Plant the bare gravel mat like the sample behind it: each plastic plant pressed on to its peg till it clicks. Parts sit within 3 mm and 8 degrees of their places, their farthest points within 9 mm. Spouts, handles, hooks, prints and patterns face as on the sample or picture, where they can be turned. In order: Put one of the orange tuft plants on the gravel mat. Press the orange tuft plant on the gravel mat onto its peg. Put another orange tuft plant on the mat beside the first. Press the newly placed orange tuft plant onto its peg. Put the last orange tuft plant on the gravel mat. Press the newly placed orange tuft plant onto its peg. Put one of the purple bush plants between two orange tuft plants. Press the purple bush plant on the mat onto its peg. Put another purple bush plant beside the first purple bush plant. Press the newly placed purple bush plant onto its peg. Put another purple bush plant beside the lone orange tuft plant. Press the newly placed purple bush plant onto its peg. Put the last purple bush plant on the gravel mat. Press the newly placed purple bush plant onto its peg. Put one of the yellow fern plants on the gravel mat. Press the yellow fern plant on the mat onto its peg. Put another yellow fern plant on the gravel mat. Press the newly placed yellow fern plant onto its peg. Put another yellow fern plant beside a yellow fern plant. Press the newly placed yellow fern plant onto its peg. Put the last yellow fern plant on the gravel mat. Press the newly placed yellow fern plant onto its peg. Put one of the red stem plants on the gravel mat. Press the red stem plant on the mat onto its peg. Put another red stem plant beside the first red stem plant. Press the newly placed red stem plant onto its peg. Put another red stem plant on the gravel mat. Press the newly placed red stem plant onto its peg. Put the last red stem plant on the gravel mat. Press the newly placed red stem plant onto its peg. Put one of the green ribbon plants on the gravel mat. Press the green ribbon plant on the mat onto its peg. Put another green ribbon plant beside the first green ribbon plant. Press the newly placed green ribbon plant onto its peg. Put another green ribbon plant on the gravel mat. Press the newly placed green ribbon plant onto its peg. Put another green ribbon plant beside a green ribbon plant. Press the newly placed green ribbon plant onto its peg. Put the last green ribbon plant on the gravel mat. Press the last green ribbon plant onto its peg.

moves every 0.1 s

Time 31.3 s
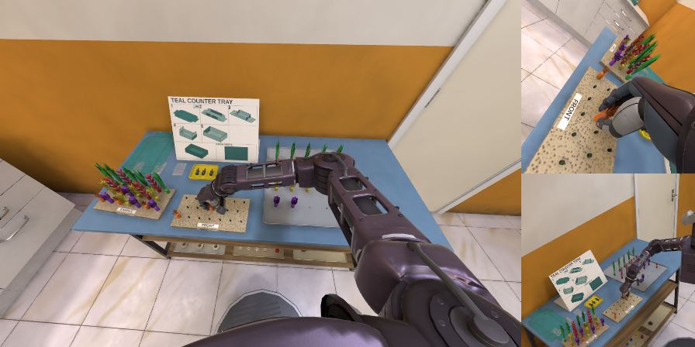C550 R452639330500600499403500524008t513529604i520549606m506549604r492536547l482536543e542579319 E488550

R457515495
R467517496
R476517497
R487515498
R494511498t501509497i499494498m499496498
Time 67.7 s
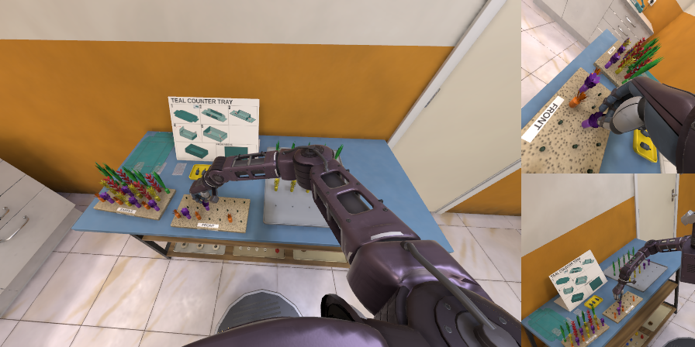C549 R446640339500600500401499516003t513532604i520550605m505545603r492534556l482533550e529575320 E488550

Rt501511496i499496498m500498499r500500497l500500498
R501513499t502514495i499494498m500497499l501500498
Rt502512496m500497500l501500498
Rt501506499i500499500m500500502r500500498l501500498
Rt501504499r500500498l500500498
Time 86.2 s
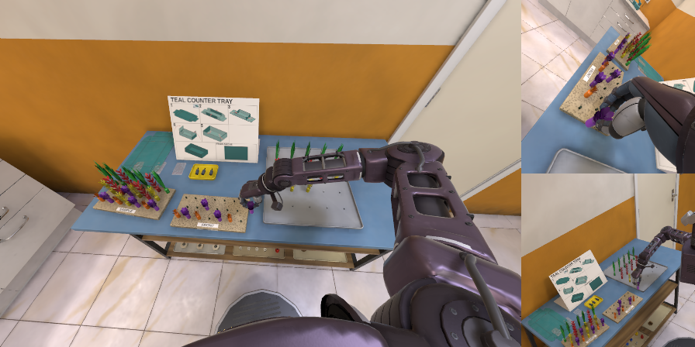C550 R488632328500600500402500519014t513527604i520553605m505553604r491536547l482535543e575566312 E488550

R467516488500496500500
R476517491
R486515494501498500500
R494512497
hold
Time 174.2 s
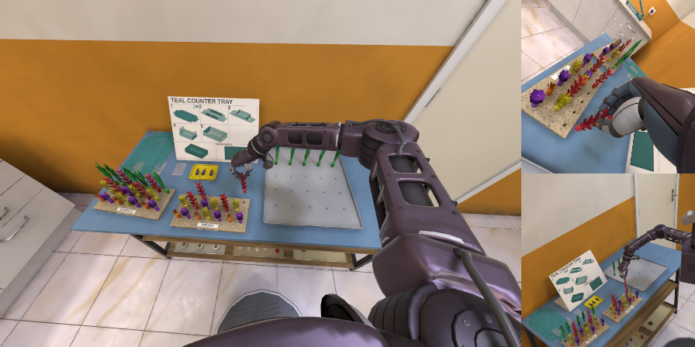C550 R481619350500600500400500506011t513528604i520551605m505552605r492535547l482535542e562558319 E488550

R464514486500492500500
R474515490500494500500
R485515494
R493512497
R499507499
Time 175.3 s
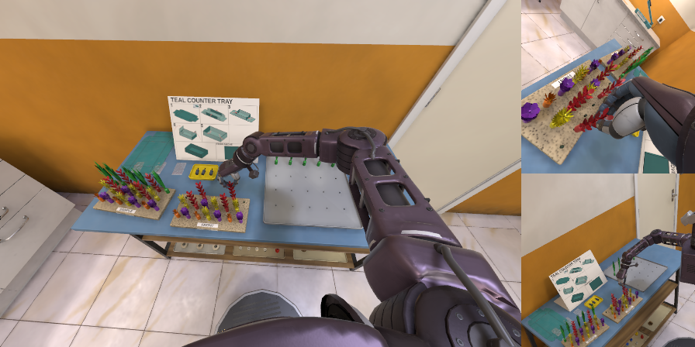C550 R472626347500600500400500499012t512527604i520551605m504552605r491536547l482535542e551563321 E488550

R499501498
R498502498
R498506497
R498508498
R499507498
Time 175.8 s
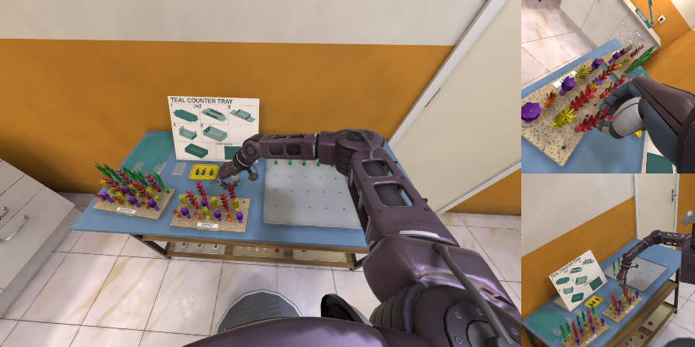C550 R471629346500600500400500499013t512527604i520551605m504553605r491536547l482535542e551565321 E488550

Rt502513496m501494497
hold
R499499499
hold
R499500500t501506498i499497499m500497499
R500502500t499500500i499500500m499500500
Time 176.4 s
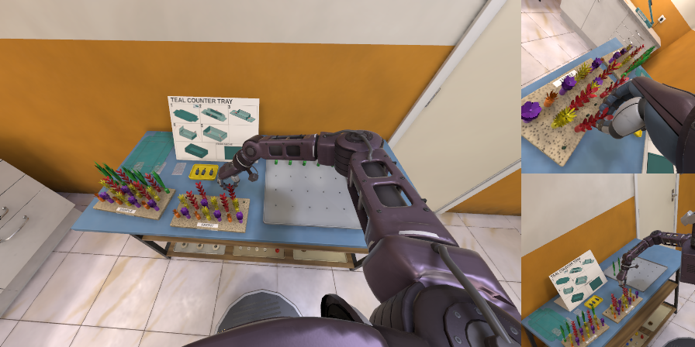C550 R471629346500600500400500499013t513526604i520551605m506553605r491536547l482535542e551565321 E488550

Rt500498500i500502500m500502500
R501500500t500496500i500504500m500504500
R501496500t500494500i500507500m500506500r500500501l500500501
R500491499t500494500i500507500m500506500r501497503l500499502
R500487498t500505500i500495500m500496500r500498508l501498508
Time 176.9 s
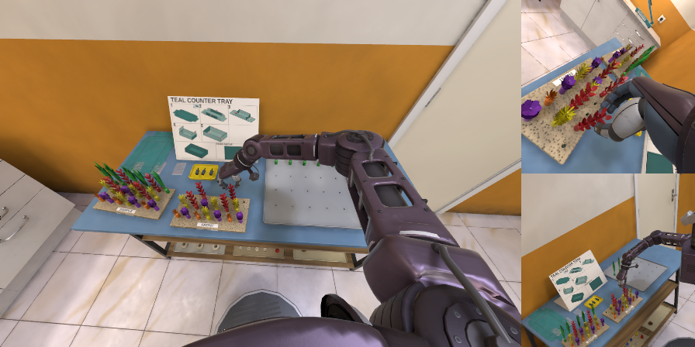C550 R472629347500600500400500499025t513520604i520558605m505559605r491535548l481535543e551565321 E488550

R500484498t500505500i500495500m500495500l501498507e503489501
R501486498e503489501
R501491499t500504500i500494500m500495500
R500496499m500495500
Rt500503500i500494500m500495500
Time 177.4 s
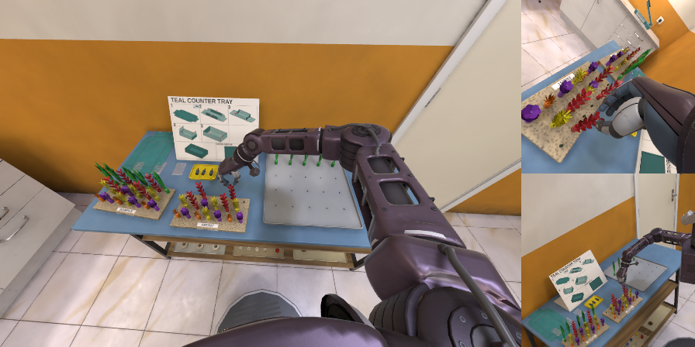C550 R472624347500600500400500499011t513527604i520550606m505551605r491534555l482533550e553561321 E488550

R499501499t500504500m500495500
R499503498m500497500
R499505498t499500500m500499500
R499508499t500505499i499497499m500497499l500500499
R499511499t500502500i500500499m500499500l501500500
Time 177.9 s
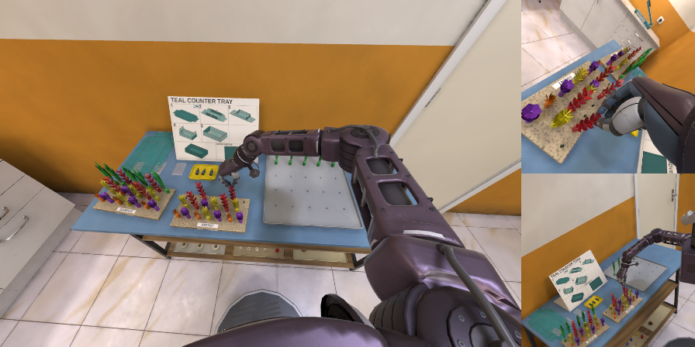C550 R472625347500600500400500499003t512530604i520546605m505546605r491534555l482533550e552563321 E488550

R500513499t501504499i500498499m500499500l500500499
R500514498t501508497i499497499m500499500r500500498l500500498
R501513499t501511496i499495498m500497499l500500498
Ri499495498r500500497l501500498
Rt501503499i500497499m500501501l501501498
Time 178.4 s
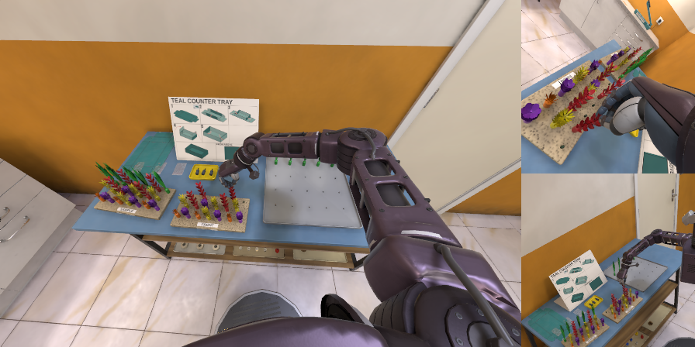C549 R472627347499600500400499499000t512535603i520546605m505542602r491534553l482533548e552564322 E488550

Rr500500498
R500511500
R500505500
R500498501t501502500m500502502r500501499l500500499
R501490502t501498501i499501500m500505503r500501500l500500501
R504482504500503500500t500490502i500508501m500512503r500500502
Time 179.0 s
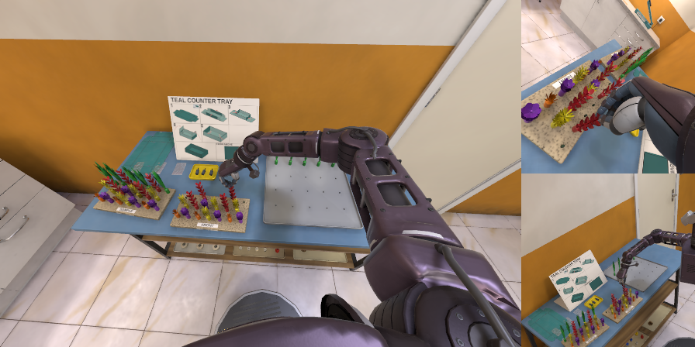C550 R472625347500600500400500499000t513535603i520545605m505544604r491534551l482534546e552563321 E488550

R510477511501508500500t500485502i500514501m500515502r500500502l500500503e510482500
R515476518500514500500t500486501e513479499
R519478524500518500500i500508500m500507500r500500502
R521482526500519500500l500500501
R523485528500520500500r500500502
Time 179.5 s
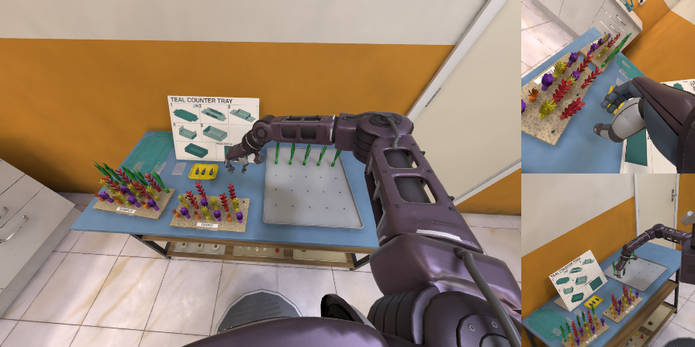C550 R480615356500600500402500521027t513520604i520559606m505559605r492534554l482534549e558554320 E488550

R523487528500520500500
R523489528500521500500r500500501
R522491527501520499500l500499501
R522492527501520499500
R522493527500520500500
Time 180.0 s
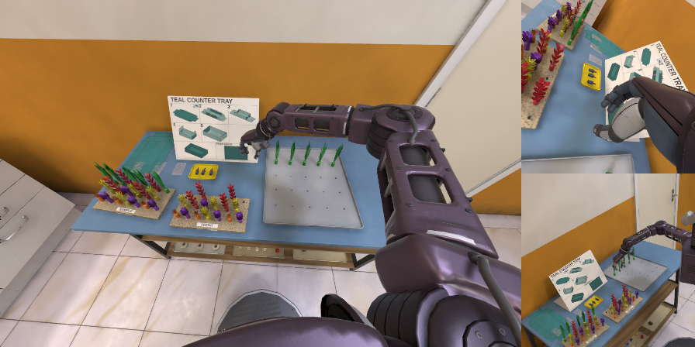C550 R491610370500600500415500553028t513519604i520560606m505559605r492534555l482533550e563550319 E488550

R523494528500521500500e502492499
R523496528500521500500e500493500
R522496528501520499500e498493500
R522497528501520500500e496498502
R522498528501520500500e495500502
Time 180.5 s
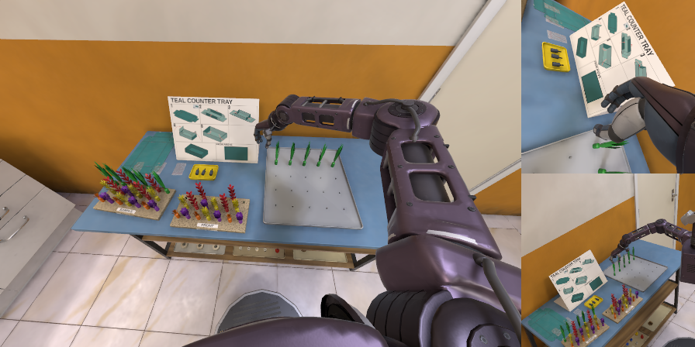C550 R503608384500600500438500578028t513519604i520560606m505559605r492534555l482533550e562548319 E488550

R523500527500520500500e493499502
R522502527500520499500e490503503
R521503526500520499500e487503504
R519506524500518499500
R518508521501516500500
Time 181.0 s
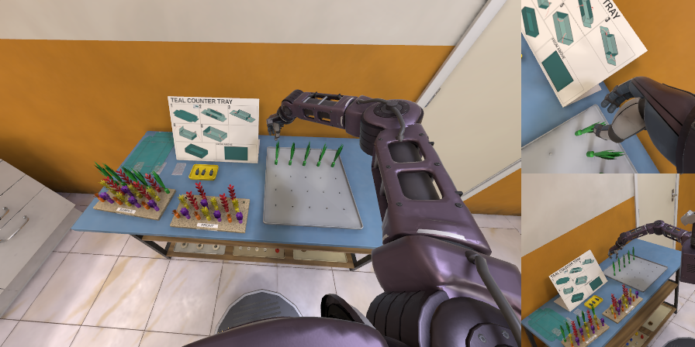C550 R514610397500600499467501594028t513519604i520560606m505559605r492534555l482533550e557549321 E488550

R514511517501513500500
R511513513501510500500
R506513508501506499500
R502511503
R500506500
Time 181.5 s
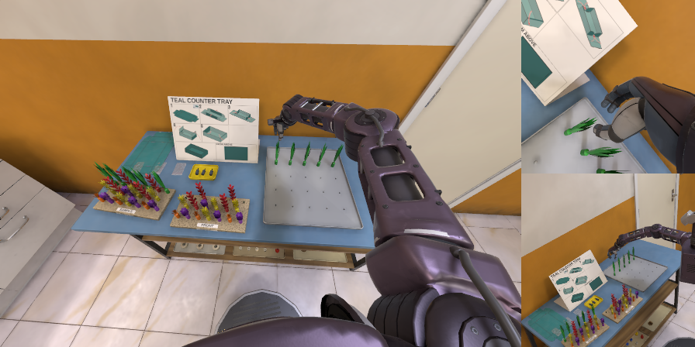C550 R519616403500600500481500598028t513519604i520560606m505559605r492534555l482533550e552554322 E488550

R500502498500500500500
hold
hold
R499499499
hold
hold
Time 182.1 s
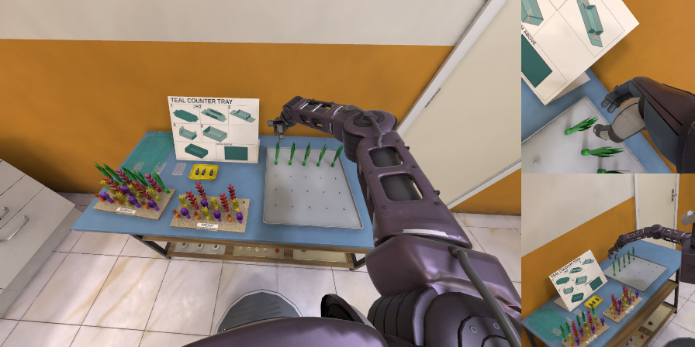C550 R519616403500600500481500598028t513519604i520560606m505559605r492534555l482533550e552555322 E488550

R499507499
R498515498
R498518498
R498516499t500505501i500494500m500495500
R499511499t500509501
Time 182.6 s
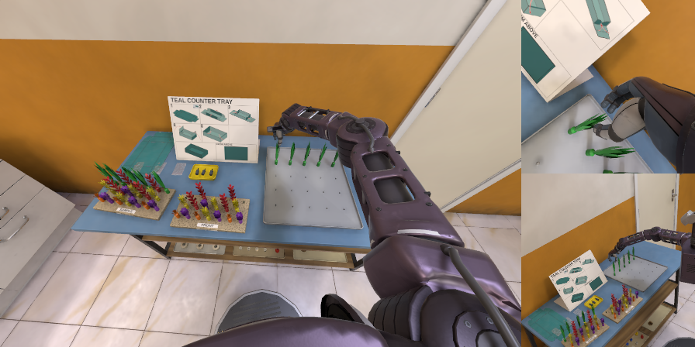C550 R518623403500600500481500598024t513521605i520557606m505557605r492534555l482533550e550559322 E488550

R499507499t500504500i500494500m500495500
R500502499t500506500i500495500m500495500
Rt500505498i499496499m500497499
Rt500510497i499495498m500496498r500500498l501501498
R499499498t501515495i499494497m500495497
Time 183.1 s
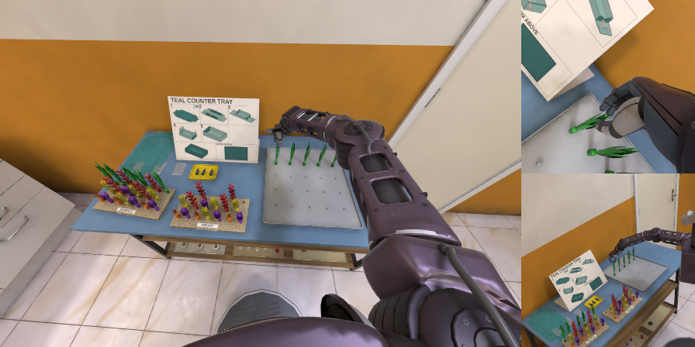C550 R519625403500600500481500598014t513526604i520552605m505553605r492534555l482533549e550560322 E488550

R499492498i499494498r500500497
R497484498t501512496m500494498l500500498
R490477494500498500500r500500498
R480477488500495500500i499494498r500500498l500500498
R466477481500491500500r500500498l501500498e503479500
